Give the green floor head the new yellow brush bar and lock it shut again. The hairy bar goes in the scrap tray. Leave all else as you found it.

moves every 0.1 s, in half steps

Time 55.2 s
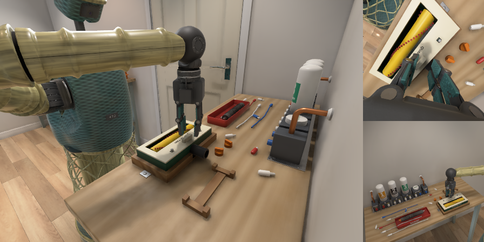C525 R507561371500600500598500480034e402508311

R518490500500460500500
R520492501498460500500
R521494499498462500500
R523494500500462500500
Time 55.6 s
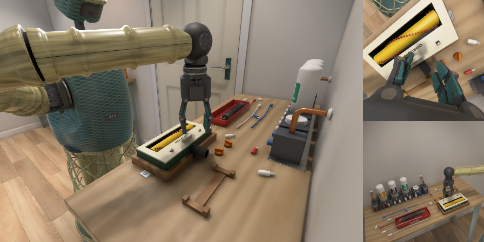C525 R511559371500600500600500509056e405509313

R523496500500462500500
R522496501500462500500
R523498500500462500500
R525500500500462500500
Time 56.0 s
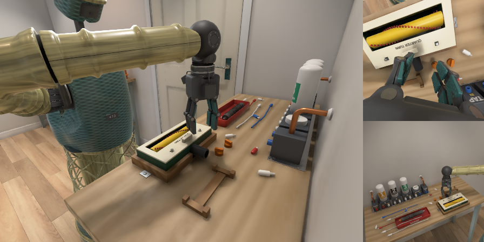C525 R516558371500600500594500534056e410511314

R525500500500462500500e525514508
R525500500498462500500e523514508
R525500498498462500500e521514507
R525502500500460500500
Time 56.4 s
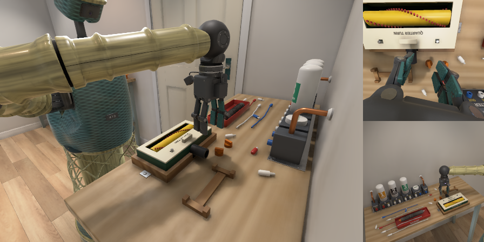C525 R522559371500600500578500563056e414514316

R525504500500462500500
R523502500500462500500
R521502499500462500500
R520506501500462500500
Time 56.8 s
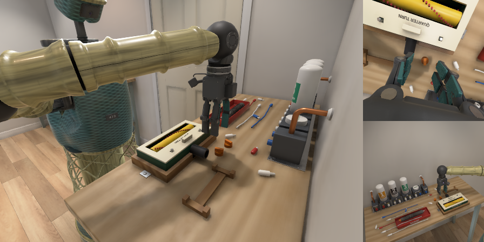C525 R527559371500600500557500582056e419516318

R520510501498462500500
R516510500499466498500
R511510499500474498500
R506508500500484500500
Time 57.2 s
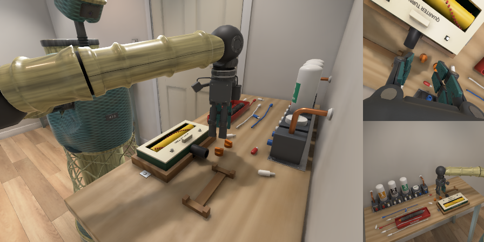C525 R530562371500600500537500593056e421518318

R504504501500492500500
hold
hold
hold
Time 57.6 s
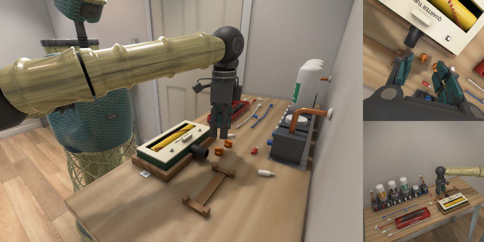C525 R530562371500600500535500594056e422519319

hold
R500516500500500500472
R500536500
R500558500
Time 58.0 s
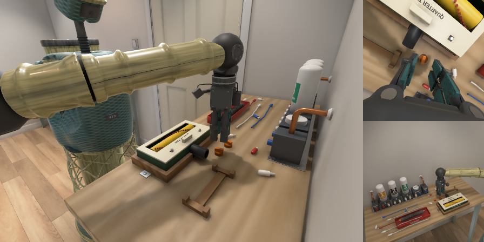C525 R530567371500600500535500594028e422520318

R500566500
R500554500e500534492
R500534500
R500516502
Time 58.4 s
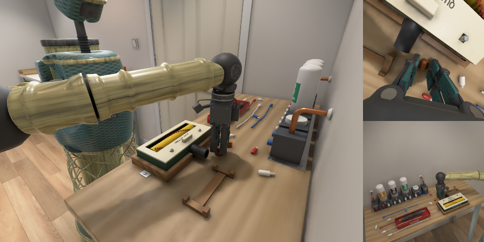C525 R530577371500600500535500594028e422527317

R500506500
R500500500
R500500500500500500472
hold
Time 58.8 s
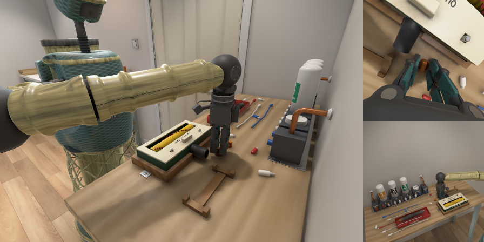C525 R530578371500600500535500594020e422527317

hold
hold
hold
hold
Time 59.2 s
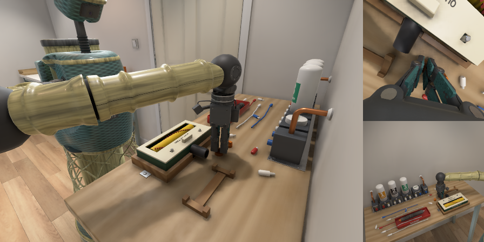C525 R530578371500600500535500594009e422527317

hold
hold
R498482500
R496462499
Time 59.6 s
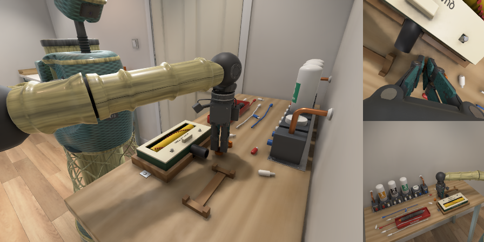C525 R530577371500600500535500594009e422526317

R489436495500504500500
R478422490500508500500
R456428477500510500500
R435448465500510502500
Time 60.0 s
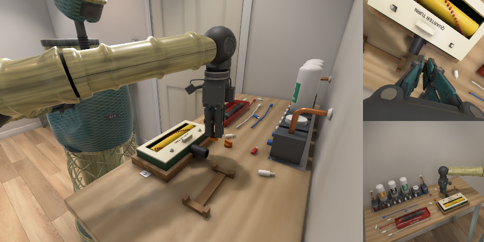C525 R523561367501600500540500592009e416518315

R420472455500508502500e425496463
R415490454500508502500
R417502454501508502500
R423504460502508500500
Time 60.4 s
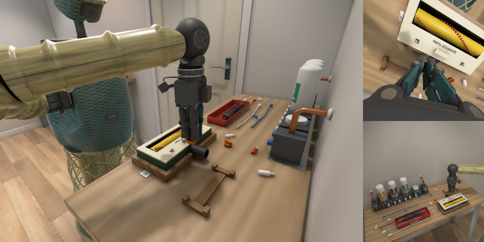C525 R505558357500600500546500589009e399518307

R443506471
R466506481500502502500
R485504492
hold
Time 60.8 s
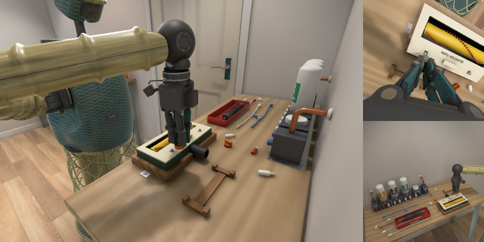C525 R499559354500600500547500588009e390519304

R498500500
hold
hold
hold
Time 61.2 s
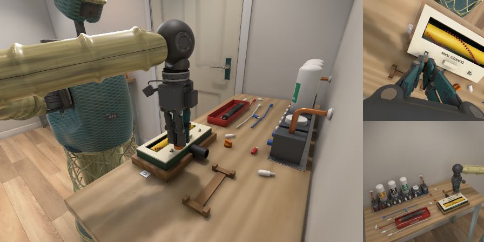C525 R498559353500600500547500588009e390519304

R485500509
R471504516
R472512514
R484520508
